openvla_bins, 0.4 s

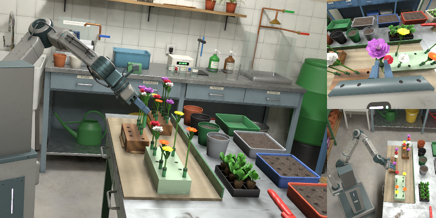R -66 2 1526, 67 66 35, 19 30 -93, 13. Base. Camera 637, 13 -95 -27

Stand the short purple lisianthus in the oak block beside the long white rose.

124 150 190 128 128 128 28 128 128 128
